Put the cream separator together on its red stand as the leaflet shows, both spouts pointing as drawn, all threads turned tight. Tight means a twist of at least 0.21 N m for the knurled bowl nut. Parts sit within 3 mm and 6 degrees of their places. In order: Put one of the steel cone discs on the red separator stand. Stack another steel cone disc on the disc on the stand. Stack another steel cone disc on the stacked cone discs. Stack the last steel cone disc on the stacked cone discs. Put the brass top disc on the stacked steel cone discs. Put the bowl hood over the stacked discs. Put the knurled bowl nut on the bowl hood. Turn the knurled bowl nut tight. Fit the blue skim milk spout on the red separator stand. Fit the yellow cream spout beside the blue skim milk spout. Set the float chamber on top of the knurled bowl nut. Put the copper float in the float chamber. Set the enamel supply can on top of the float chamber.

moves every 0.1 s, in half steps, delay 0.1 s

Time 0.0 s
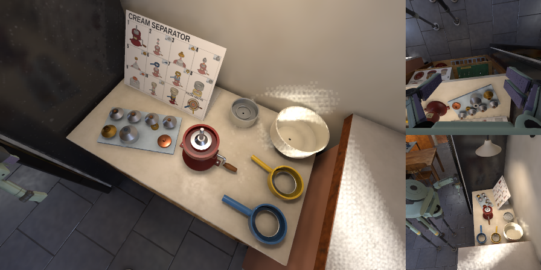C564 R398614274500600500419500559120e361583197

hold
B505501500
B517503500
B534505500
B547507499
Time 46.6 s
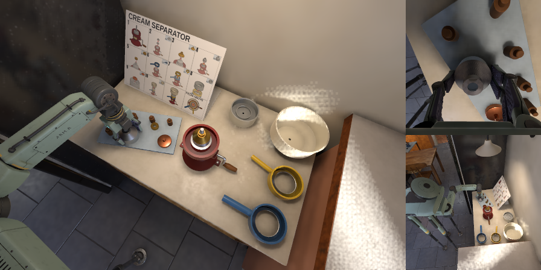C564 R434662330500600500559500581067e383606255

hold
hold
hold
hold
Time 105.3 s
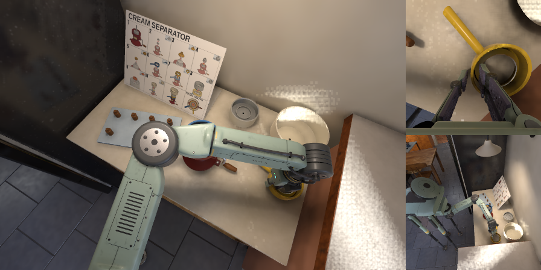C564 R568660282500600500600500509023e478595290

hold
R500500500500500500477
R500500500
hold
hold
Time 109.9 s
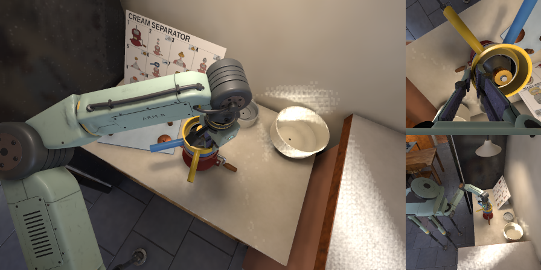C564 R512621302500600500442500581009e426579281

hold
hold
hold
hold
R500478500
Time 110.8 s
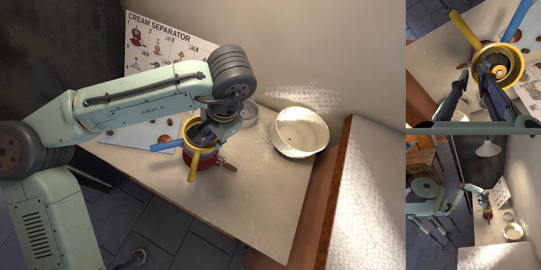C564 R513614303500600500439500579019e429576280

R570502564500452500500
R573518573502446501500
R567528578502442501500e585508515
R553536586503440500500e577514514
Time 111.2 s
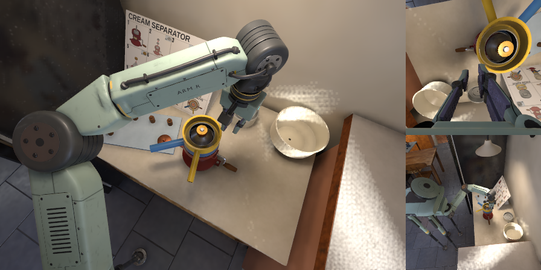C564 R525612313500600499420501560019e445573283

R543540591503438500500e571522512
R532548592503436500500e567530514
R523556591503438500500e559536511
R513566584503442500500e551542512
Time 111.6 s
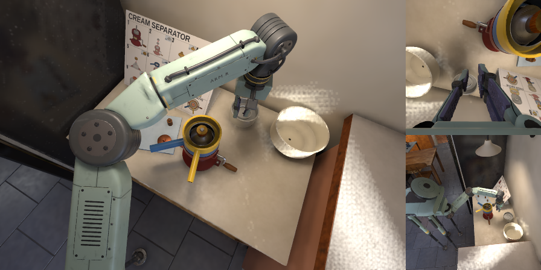C564 R536620333499600499401500515019e461577286

R508576578503444500500e546546511
R503586564503446500500
R502592548503450500500
R500580527503462500500
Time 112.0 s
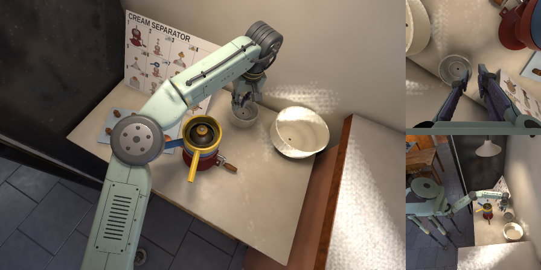C564 R538635348500600499403499476019e472587288

R501558513503476500500
R499530504
hold
hold
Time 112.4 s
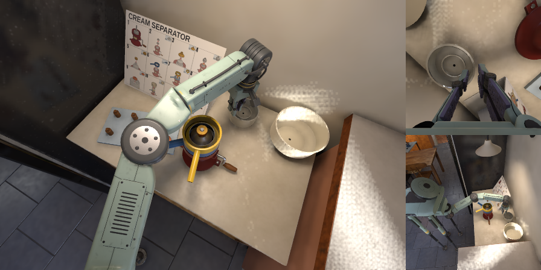C564 R538647352500600500410500457019e472593290

hold
hold
R498520499
R497540498498498499500e489512505
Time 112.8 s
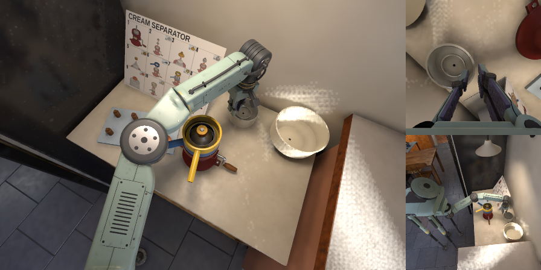C564 R538648352500600500409500458019e472593290

R497552498
R500544500500500500500
R500528500
R500510500
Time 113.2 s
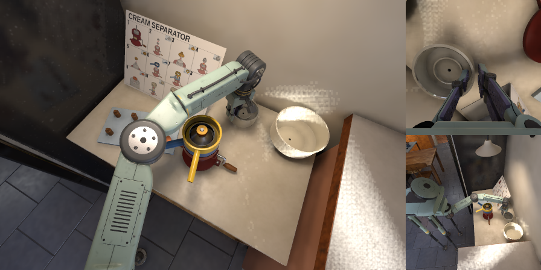C564 R537657352500600500410500457019e470596291

hold
hold
hold
R500500500500500500480
hold
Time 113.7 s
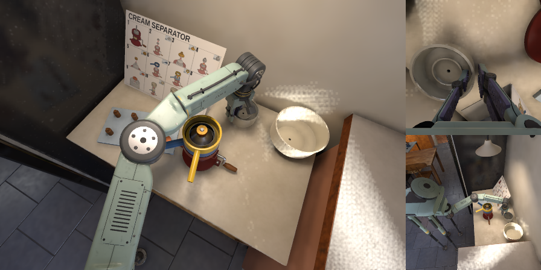C564 R537657352500600500410500457019e470597292

hold
hold
hold
hold
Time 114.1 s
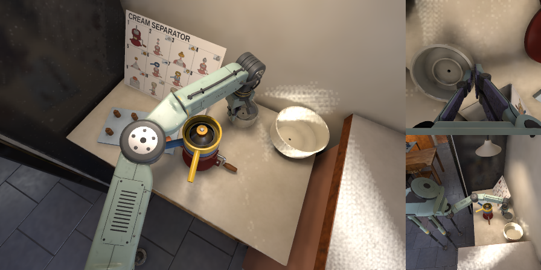C564 R537657352500600500410500457005e470597292

hold
hold
hold
hold
R500472500
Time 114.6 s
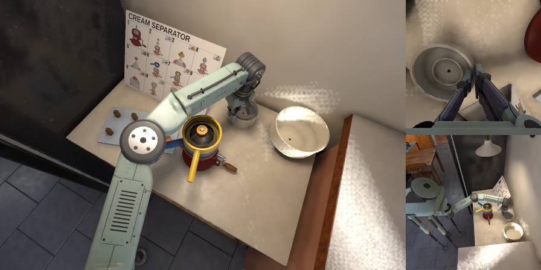C564 R537657352500600500410500457005e470597292

R498442499
R498408496e504458488
R493394492e505448486
R488384489e501440481
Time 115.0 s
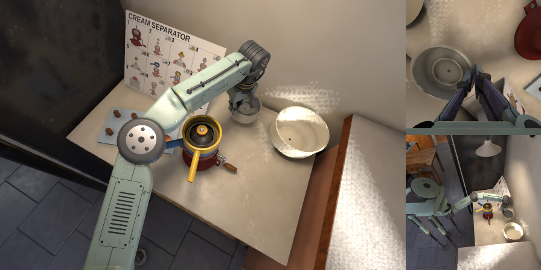C564 R537645351500600500410500457005e470593291

R483388483
R473388476
R465396467
R455404457
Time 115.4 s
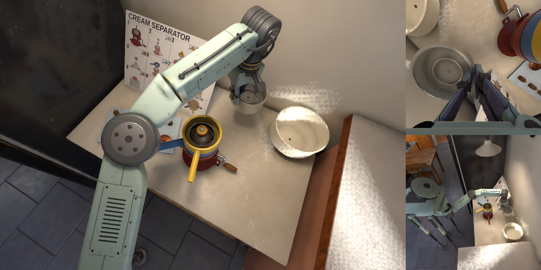C564 R533622347500600500410500457005e469581287

R446416448
R438430440
R428442432e405472480
R421456425e395492485
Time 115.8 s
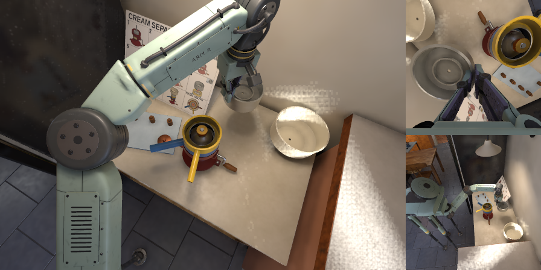C564 R521606336500600501410500457005e456571283

R418468425
R417478424
R418486423
R419498424e402496458
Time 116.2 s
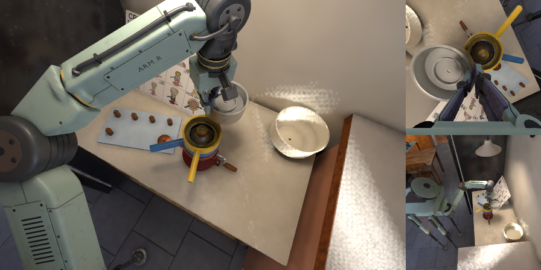C564 R505599320500600501410500457005e434569278

R428512430e412516468
R446526448e432538488
R470534470e459542502
R487526488
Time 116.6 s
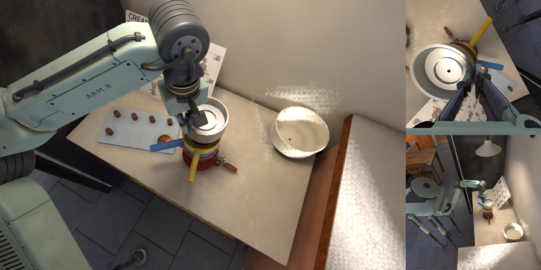C564 R493601308500600501410501457005e416572272

hold
hold
hold
R500512500
R500522500501500498500
